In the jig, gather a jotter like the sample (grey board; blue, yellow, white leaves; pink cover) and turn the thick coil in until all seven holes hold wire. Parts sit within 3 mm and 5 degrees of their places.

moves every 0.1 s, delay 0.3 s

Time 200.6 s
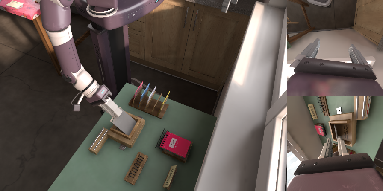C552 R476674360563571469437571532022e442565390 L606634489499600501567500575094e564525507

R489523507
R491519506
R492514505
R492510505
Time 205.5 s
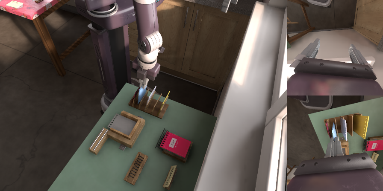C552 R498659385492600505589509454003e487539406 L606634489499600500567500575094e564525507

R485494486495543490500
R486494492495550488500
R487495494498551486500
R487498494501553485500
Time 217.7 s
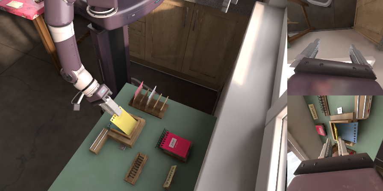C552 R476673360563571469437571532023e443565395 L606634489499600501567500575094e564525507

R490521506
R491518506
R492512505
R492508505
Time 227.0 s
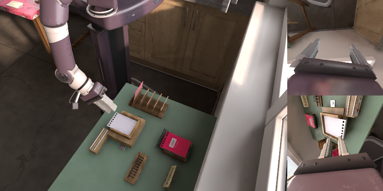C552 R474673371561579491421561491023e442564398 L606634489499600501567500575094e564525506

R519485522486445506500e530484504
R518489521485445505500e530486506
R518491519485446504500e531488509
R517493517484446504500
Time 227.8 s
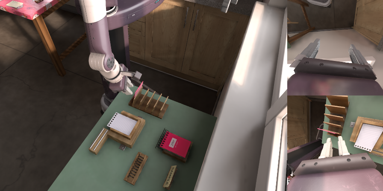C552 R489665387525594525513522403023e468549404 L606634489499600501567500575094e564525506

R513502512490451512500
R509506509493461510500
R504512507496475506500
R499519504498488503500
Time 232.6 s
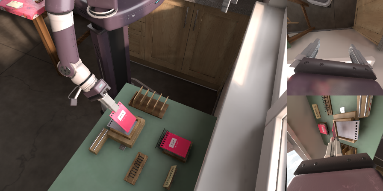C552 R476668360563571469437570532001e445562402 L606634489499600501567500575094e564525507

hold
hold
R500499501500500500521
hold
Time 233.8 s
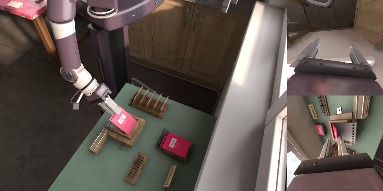C552 R475675361563571469437570532022e443567400 L606634489499600501567500575094e564525507

R491514505
R492511506
R493507505
R493503505
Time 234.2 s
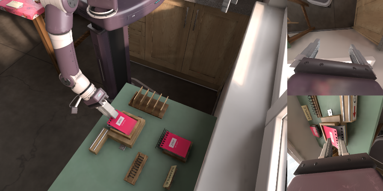C552 R471683363563571469437571532022e440575399 L606634489499600501567500575094e564525507

R494492502499498501500
R498479499497495502500
R505475492492485506500
R511481482485471512500
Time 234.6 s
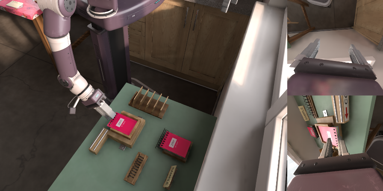C552 R468683364563571469435570530022e437576400 L606634489499600501567500575094e564525507

R515488474480462516500
R517491470477457517500
R517493470477456516500
R517495472477456514500e520506490 Le500499500
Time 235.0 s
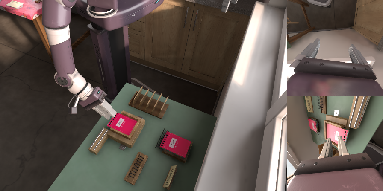C552 R473676356561577479421558482022e443569397 L606634489499600501567500575094e564525507

R516496472477455513500
R515497473477455513500
R515499473477456512500
R515501472477455512500
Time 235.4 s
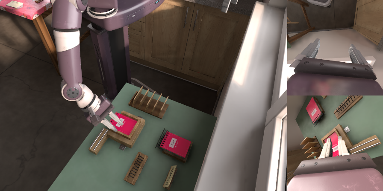C552 R479674345555583490441530425022e452571392 L606634489499600501567500575094e564525507

R514503473478455512500
R514503473478455513500
R514504472477455513500
R514505473478456514500
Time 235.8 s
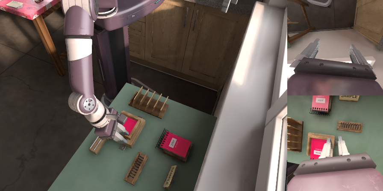C552 R486675332544590495501494400022e459577387 L606634489499600501567500575094e564525507

R513507474479457514500
R512509475480460513500
R509515481485470510500
R505522490491484505500e506529499 Le501500500
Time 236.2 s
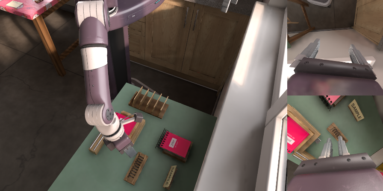C552 R491678320530595490565472429022e467584383 L606634489499600501567500575094e564525507

R501520497496494502500
R499511500
hold
hold
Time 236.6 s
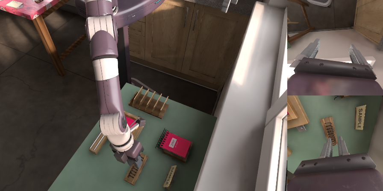C552 R494686314524596484585471457022e470595382 L606634489499600501567500575094e564524507

hold
R499504501500500500518
R498510501
R498512501
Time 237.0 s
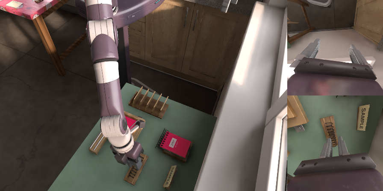C552 R494687314524596484585471457022e470596382 L606634489499600501567500575094e564525507

R498511500
R499510501e500506497
R499508501e500504496 Le500501500
R500504501
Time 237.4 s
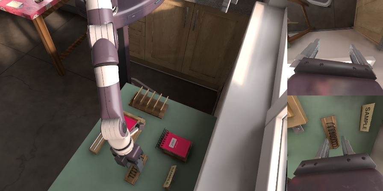C552 R493692314524596484585471457040e470600382 L606634489499600501567500575094e564525507

R500500501
hold
hold
R500499501500500500480
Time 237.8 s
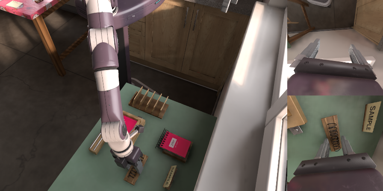C552 R493695314524596484585471457040e470601381 L606634489499600501567500575094e564525507

hold
hold
hold
R499497502
R498489503500500500497
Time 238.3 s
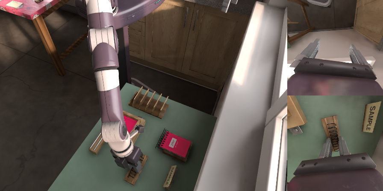C552 R493695314524596484585471457023e470602381 L606634489499600501567500575094e564525507

R495480504500500501500
R488471510502500504500
R480468518505500509500
R469473527509500516500
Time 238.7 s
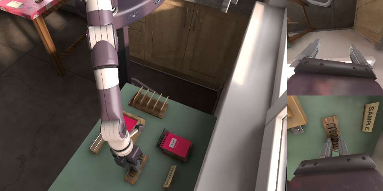C552 R492691315524596484585471457023e469597381 L606634489499600501567500575094e564525507

R460481533512500522500
R454488538514500526500
R451492539515500528500e506485498 Le501500499
R456500535513500525500e506493493 Le501500500
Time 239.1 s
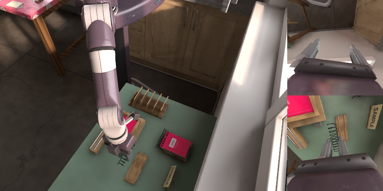C552 R478679326499600496589499455023e469581383 L606634489499600501567500575094e564525507

R462507530510500521500e505502492 Le501501500
R471516524507500515500e502511493
R477521519505500510500e501516493 Le502500499
R487515511502500506500
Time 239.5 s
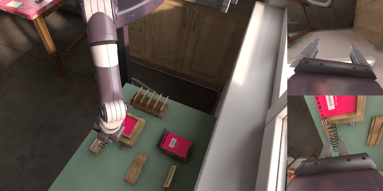C552 R461681340468594513584535458023e471577381 L606634489499600501567500575094e564525507

R495505505
hold
hold
R500503502
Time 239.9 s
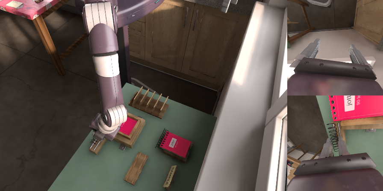C552 R456686344461591516581542459023e471582380 L606634489499600501567500575094e564524506

R501506503
R501507503
R501505502500500500500
R501502502
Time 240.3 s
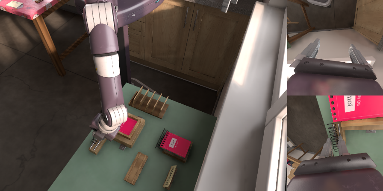C552 R456687344461591516581542459023e471583380 L606634489499600501567500575094e564524506

R501500503
R500499503
hold
hold
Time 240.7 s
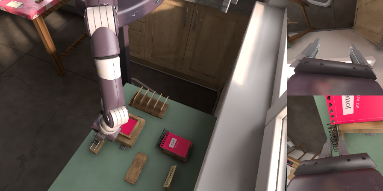C552 R457689345461591516581542459023e472584380 L606634489499600501567500575094e564524506

R500499501500500500512
hold
hold
hold
R499499501499500498500
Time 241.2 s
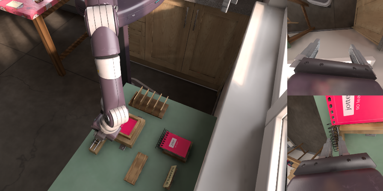C552 R457689345461591516581542459035e472584380 L606634489499600501567500575094e564524506

R499498500495500487500
R498497499490501475500
R497497500488501468500
R497498500487500468500
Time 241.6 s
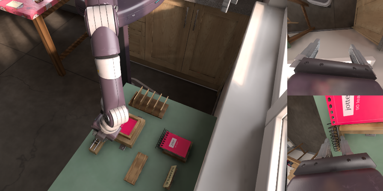C552 R457689345467594514584535458035e469581380 L606634489499600501567500575094e564524506

R498498500487500469500
R499499500487500469500
R500500500487499468500
R500500502487499469500
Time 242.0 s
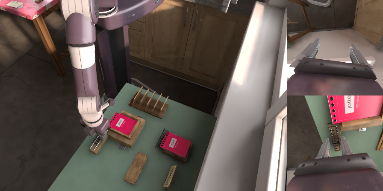C552 R457689345507600498589493455035e452572383 L606634489499600500567500575094e564524507

R500498502491500480500
R500498500496500492500
hold
R500499501
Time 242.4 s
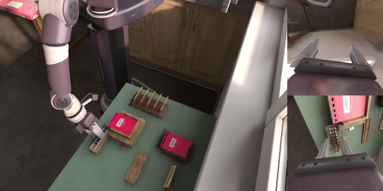C552 R457689345548586482577449461035e438580390 L606634489499600501567500575094e564524506

R500498501499500500486
hold
R499500502
R499500502500500500497
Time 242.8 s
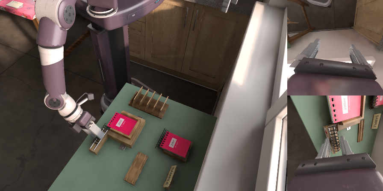C552 R457689345551584480575446462023e438581390 L606634489499600501567500575094e564524506

R499500502501500501500
R500500500503500505500
R501500499505500510500
R501500500508500515500
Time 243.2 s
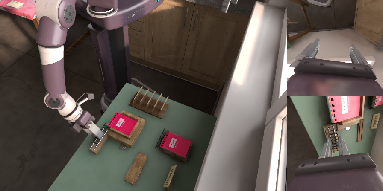C552 R457689345551584480575446462023e438581390 L606634489499600501567500575094e564524506

R501500500510500520500
R500500500512500524500
R500499500512500525500e533495486
R500499501513500526500
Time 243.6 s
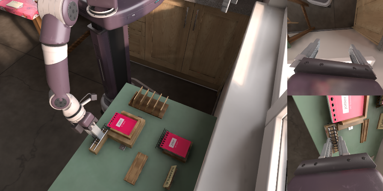C552 R457689345531594491584468457023e445575386 L606634489499600501567500575094e564524506

R499499502513500526500
R499499502513500527500
R500499502512500526500
R500499502507500517500
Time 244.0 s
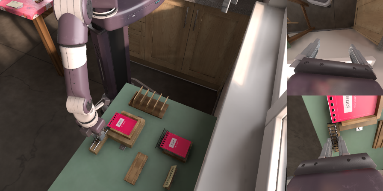C552 R457689345499600508589504455023e459576380 L606634489499600501567500575094e564525507

R500499502502500506500
R499499502
hold
R500499501500500500512
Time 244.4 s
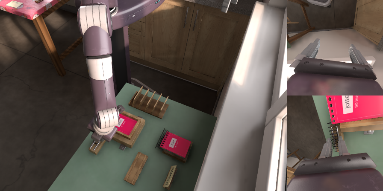C552 R457689345470593521583536458023e468583379 L606634489499600501567500575094e564525507

hold
hold
hold
hold
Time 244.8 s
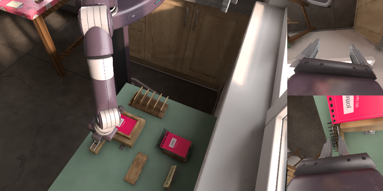C552 R457689345470593521583536458023e468583379 L606634489499600501567500575094e564525507

hold
R499499501499500498500
R499500501494500488500
R499499501489500477500
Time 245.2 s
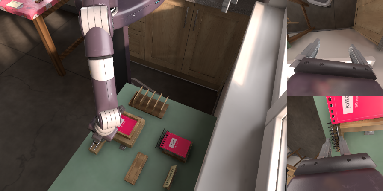C552 R457689345470593521583536458035e468583379 L606634489499600501567500575094e564525507

R499498501487500472500
R499498500486500471500
R499498500486500472500
R499499500485501472500
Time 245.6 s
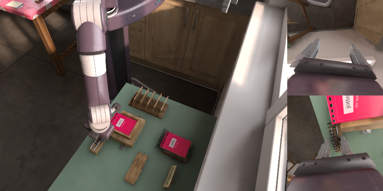C552 R457689345492599511589512455035e458575381 L606634489499600501567500575094e564525507

R500500500485501471500
R501500501486500472500
R500498501490500483500
R500498501495500493500
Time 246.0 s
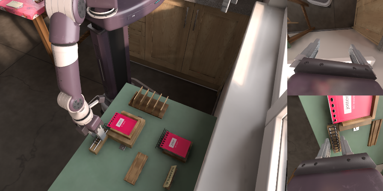C552 R457689345532594491584467457035e443577387 L606634489499600501567500575094e564525507

hold
hold
R500499501500500500486
hold
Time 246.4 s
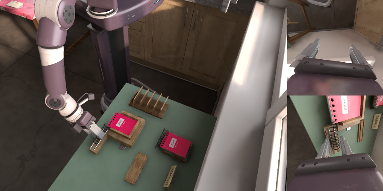C552 R457689345551584481575446462035e438581389 L606634489499600501567500575094e564525507

hold
hold
hold
R500499501500500500497
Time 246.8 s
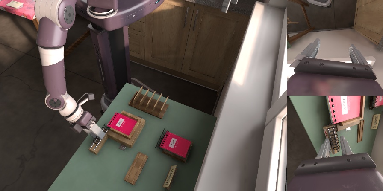C552 R457689345551584481575446462035e438581389 L606634489499600501567500575094e564525507

hold
R500499500502500505500
R499499500505500510500
R500499500508500515500
R500498500510500520500
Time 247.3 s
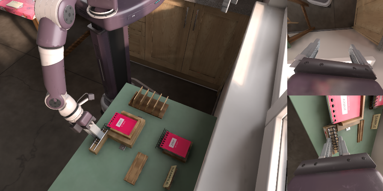C552 R457689345550584481575446462023e439580389 L606634489499600501567500575094e564525507

R500498501512500524500
R499498501513500526500
R499499501513500527500
R499499502513500528500
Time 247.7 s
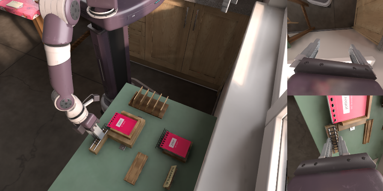C552 R457689345524597495587477456023e448574383 L606634489499600501567500575094e564525507

R500499503513500528500
R500499503512500526500
R499499502507500517500
hold
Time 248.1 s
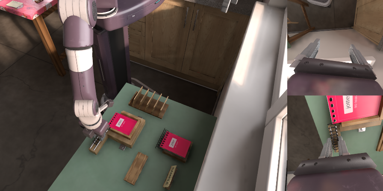C552 R457689345485598515587520456023e463577378 L606634489499600501567500575094e564525507

hold
hold
R500499501500500500537
hold
